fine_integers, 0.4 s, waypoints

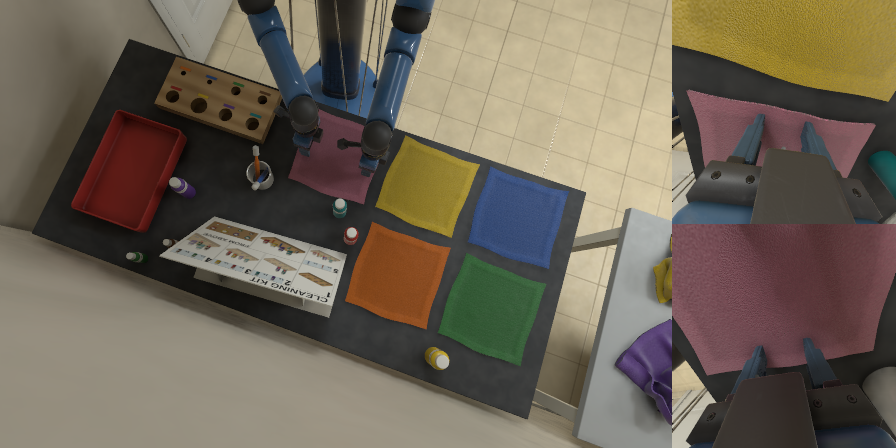R 389 -25 16, 0 -1 -100, 98 -19 0, 54. L 425 171 16, 0 -1 -100, 98 -19 0, 53. Base. Camera 832 134 1188, -17 -3 -98, -16 99 0
38903,-2492,1577,24166,19962,-26,5362,42518,17113,1610,24203,19978,-93,5305,0,0,0

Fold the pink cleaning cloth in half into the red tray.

38863,-2586,1247,24165,19962,-18,4018,42564,17100,1379,24254,20021,-8,4004,3,0,0
